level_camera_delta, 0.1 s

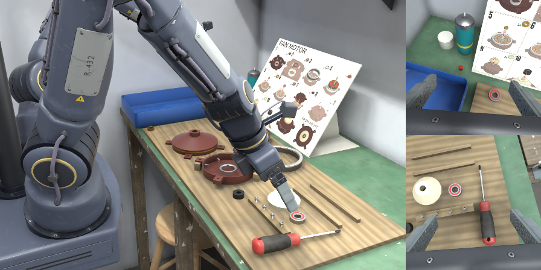R 143 433 712, 45 88 14, 30 0 -96, 110. L 58 394 1427, 60 68 42, 58 0 -81, 110. Base. Camera 568, 0 41 91, 100 0 0

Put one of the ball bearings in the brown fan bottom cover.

R500500500 L522537478491494512500 B500500500
